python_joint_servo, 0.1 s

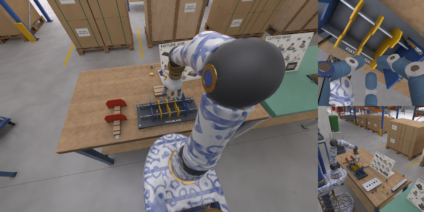R joints -5 4 -7 121 1 55 83, 403 -8 188, 0 0 -100, 8 -100 0, 21, tips 0 -19 147, 16 9 146, -16 9 146. Torso joints 522. Base. Camera 9 138 714, 54 -10 -83, -18 -98 0
arm.servo_j([-0.091, 0.066, -0.124, 2.118, 0.016, 0.961, 1.452])
arm.gripper.move(0.021)
arm.move_thumb(0.000, -0.019, 0.147)
arm.move_index(0.016, 0.009, 0.146)
arm.move_middle(-0.016, 0.009, 0.146)
torso.move(0.522)
base.move(0.000, 0.000, 0.000)

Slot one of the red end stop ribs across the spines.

arm.servo_j([-0.172, 0.070, -0.045, 2.107, 0.012, 0.966, 1.429])
arm.gripper.move(0.022)
arm.move_middle(-0.017, 0.010, 0.146)
